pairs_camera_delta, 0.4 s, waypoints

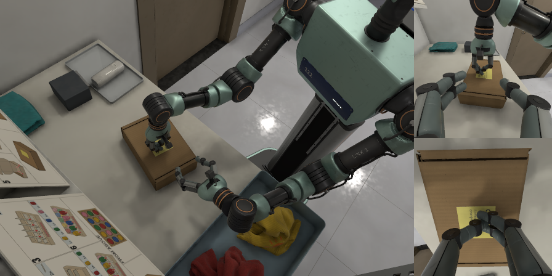R -176 30 1101, -12 51 85, -80 46 -39, 0, tips 0 2 141, 12 -3 143, -12 -1 143. L -55 90 950, -63 -50 60, 77 -50 40, 59, tips 0 39 146, 12 -37 146, -12 -37 146. Base. Camera 1080, 12 -50 -86

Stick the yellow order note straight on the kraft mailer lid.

R: position x=-5 y=+7 z=+8 rotation rx=-0.1 ry=-0.1 rz=+0.1 grip=+1 thumb thumb_x=+0 thumb_y=+11 thumb_z=-8 index index_x=+0 index_y=-9 index_z=-5 middle middle_x=+0 middle_y=-9 middle_z=-5 | L: position x=+0 y=+0 z=+0 grip=+1 thumb thumb_x=+0 thumb_y=+0 thumb_z=+0 index index_x=+0 index_y=+0 index_z=+0 middle middle_x=+0 middle_y=+0 middle_z=+0 | base forward=+0 left=+0 turn_left=+0.0
